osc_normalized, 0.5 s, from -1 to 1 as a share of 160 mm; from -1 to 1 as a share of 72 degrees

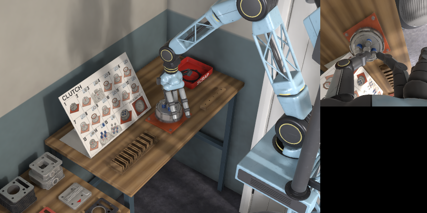R 633 48 116, 0 0 -100, -87 48 0, 14, tips 0 -20 176, 30 125 157, 0 17 178, -30 125 157. Base. Camera -359 1367 1486, 47 -60 -65, -78 -63 1

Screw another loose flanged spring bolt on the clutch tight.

[0.000, 0.004, -0.005, 0.000, 0.000, 0.008, 0.90, 0.000, 0.028, 0.000, 0.000, 0.000, 0.000, 0.000, -0.029, 0.000, 0.000, 0.000, 0.000, 0.000, 0.000, 0.000]
